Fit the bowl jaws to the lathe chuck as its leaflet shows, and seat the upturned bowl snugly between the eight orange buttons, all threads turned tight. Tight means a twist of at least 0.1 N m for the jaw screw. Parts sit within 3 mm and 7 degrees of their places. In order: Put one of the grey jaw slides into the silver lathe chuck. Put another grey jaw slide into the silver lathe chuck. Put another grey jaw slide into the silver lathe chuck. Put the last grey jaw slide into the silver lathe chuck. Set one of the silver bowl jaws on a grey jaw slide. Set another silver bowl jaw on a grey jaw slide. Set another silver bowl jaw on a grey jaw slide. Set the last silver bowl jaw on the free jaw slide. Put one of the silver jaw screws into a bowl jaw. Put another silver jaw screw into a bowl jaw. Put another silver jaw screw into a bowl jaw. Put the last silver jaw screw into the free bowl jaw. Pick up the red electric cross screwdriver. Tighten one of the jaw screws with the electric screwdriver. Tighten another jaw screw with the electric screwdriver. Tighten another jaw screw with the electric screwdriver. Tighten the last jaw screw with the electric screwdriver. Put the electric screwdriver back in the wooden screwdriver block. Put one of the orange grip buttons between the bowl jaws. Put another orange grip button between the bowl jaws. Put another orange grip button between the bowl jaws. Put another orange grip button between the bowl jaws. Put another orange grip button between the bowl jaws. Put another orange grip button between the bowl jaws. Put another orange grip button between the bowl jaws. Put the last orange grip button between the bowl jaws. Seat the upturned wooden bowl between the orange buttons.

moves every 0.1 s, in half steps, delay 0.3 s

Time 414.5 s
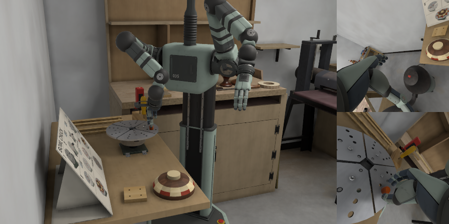C518 R479627595500600500484500599032t513517604i520561605m506562605r492534555e455532598 L564583521500600500529500596081t513531588i518390590m504389590r489389588e549493592

R409498487500458500500
R395504485500452500500
R389508483500448500500
R389510483500446500500
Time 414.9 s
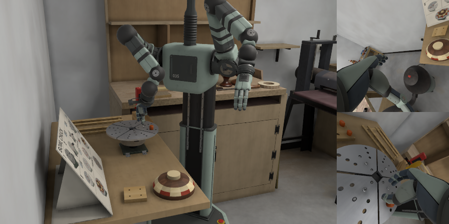C518 R466624593500600500464501593033t512516604i520562605m506563605r492534555e456527600 L564583521500600500529500596081t513531588i518390590m504389590r489389588e549493592

R389510483500446502500
R391514484500446502500
R395524485498446500500
R399532485498448500500
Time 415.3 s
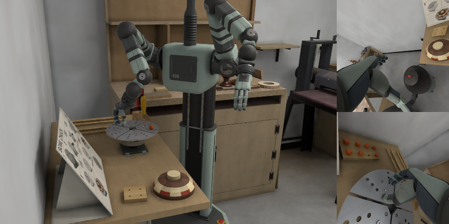C518 R439627588500600500427500569034t513516604i520562605m506563605r492534555e454523603 L564583521500600500529500596081t513531588i518390590m504389590r489389588e549493592

R401544486500448500500
R407552487498450500500
R422554490498456500500
R438550493498464500500
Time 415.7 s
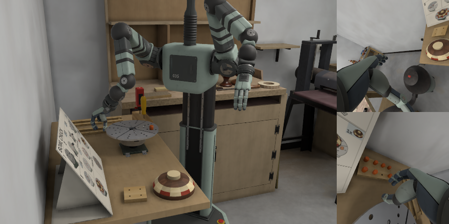C518 R416634585500600501406500534034t513516604i520562605m506563605r492534555e447526604 L564583521500600500529500596081t513531588i518390590m504389590r489389588e549493592

R456538495498474500500
R474526497498484500500
R490514500498492502500
R500506502
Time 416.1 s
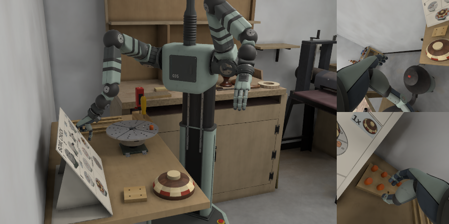C518 R402643583500600501400500509034t513516604i520562605m506563605r492534555e440533605 L563583521500600500529500596081t513531588i518390590m504389590r489389588e549493592

hold
hold
hold
hold
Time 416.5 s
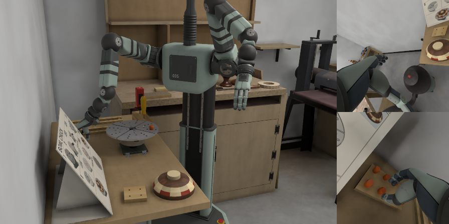C518 R399646583500600500400500503034t513516604i520562605m506563605r492534555e438536606 L564583521500600500529500596081t513531588i518390590m504389590r489389588e549493592

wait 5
R502498500
hold
hold
hold
R502506502
R504516503
R504524501500500498500
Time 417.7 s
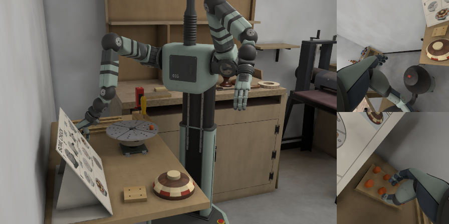C518 R400646582500600500400500503034t513516604i520562605m506563605r492534555e438536605 L564583521500600500529500596081t513531588i518390590m504389590r489389588e549493592

R504528501
R504524501
R502518502
R502508502
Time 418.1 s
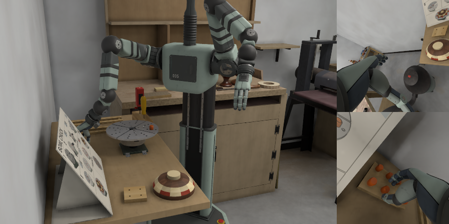C518 R400650582501600500400501503034t513516604i520562605m506563605r492534555e437539604 L564583521500600500529500596081t513531588i518390590m504389590r489389588e549493592

hold
hold
Rt500502500i500498500m500498500
Rt500505500i500495500m500495500
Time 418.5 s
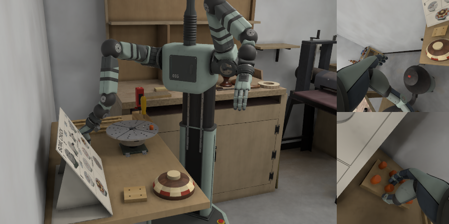C518 R400654582501600500400501503034t513516604i520562605m506563605r492534555e437542603 L564583521500600500529500596081t513531588i518390590m504389590r489389588e549493592

Ri500495500m500495500
Rt500505500i500495500m500495500
Rt500504500i500495500m500495500
Rt500504500i500495500m500495500
Rt500504500i500495500m500494500
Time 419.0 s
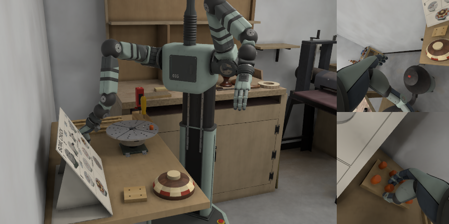C518 R400654582501600500400501503024t513521604i520557605m506558605r492534555e437542603 L564583521500600500529500596081t513531588i518390590m504389590r489389588e549493592

Rt500504500i500494500m500494500
Rt500499500i500494500m500499500
Rt500506498i499497499m500497498
Rt501514496i498495498m499494497r500500498
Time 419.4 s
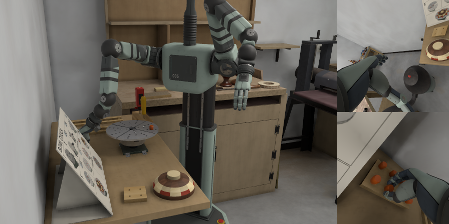C518 R400654582501600500400501503016t513524605i520553606m506553606r492534555e437542603 L564583521500600500529500596081t513531588i518390590m504389590r489389588e549493592

Rm499494497
Rr500500497
Ri499493497m500493497
Rr500500498
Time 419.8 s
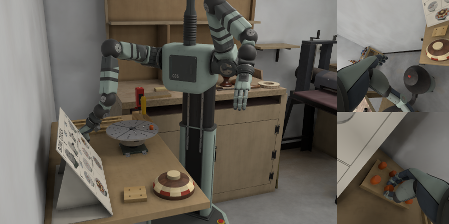C518 R400654582501600500400501503013t513526604i520551606m505552605r492534554e437542603 L564583521500600500529500596081t513531588i518390590m504389590r489389588e549493592

Rr500500498
hold
Rt501513496i499494498r500500498
R500494502
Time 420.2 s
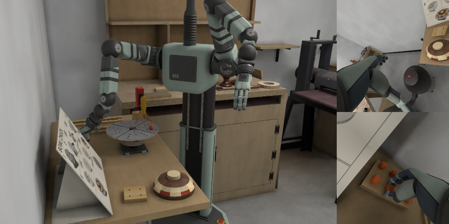C518 R400654582501600500400501503013t513526604i520551605m505552605r492534551e437542603 L564583521500600500529500596081t513531588i518390590m504389590r489389588e549493592

R500488502r500501498
R502478502
R504470503
R509460504500506500500r500501498
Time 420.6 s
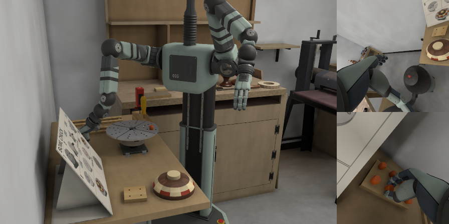C518 R400653582501600500400501503013t513526604i520551605m505552605r492534550e437542603 L564583521500600500529500596081t513531588i518390590m504389590r489389588e549493592

R522450511502512500500
R540442516500522502500
R554438523500532502500
R571436531502540500500i499493498
